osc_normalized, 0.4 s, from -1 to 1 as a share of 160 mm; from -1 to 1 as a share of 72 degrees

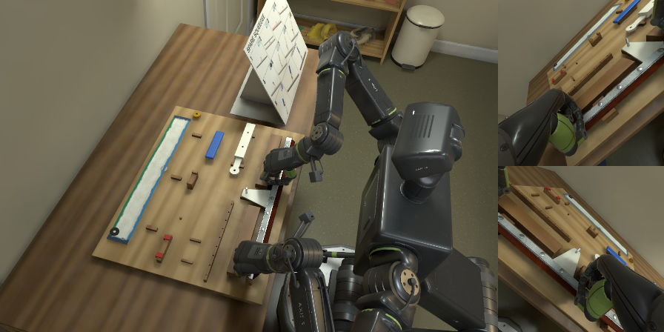R 355 -19 35, 1 2 -100, 99 14 2, 0, tips 17 40 104, 20 50 105, 6 44 68, -10 42 60, -22 40 54. L 355 236 35, 1 0 -100, -99 15 -1, 0, tips 17 -39 104, 20 -50 105, 7 -44 66, -10 -41 59, -22 -40 54. Base. Camera 289 621 945, 13 -59 -79, -96 -27 4

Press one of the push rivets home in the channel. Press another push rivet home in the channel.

[0.008, 0.001, 0.108, 0.000, 0.000, 0.000, 1.00, 0.000, 0.000, 0.000, 0.000, 0.000, 0.000, 0.000, 0.008, -0.015, 0.000, 0.006, -0.018, -0.001, 0.002, -0.006, 0.012, -0.001, 0.108, 0.000, 0.000, 0.000, 1.00, 0.000, 0.000, 0.000, 0.000, 0.000, 0.000, 0.000, -0.008, -0.017, 0.001, -0.005, -0.010, -0.003, -0.005, -0.009, 0.000, 0.000, 0.000]
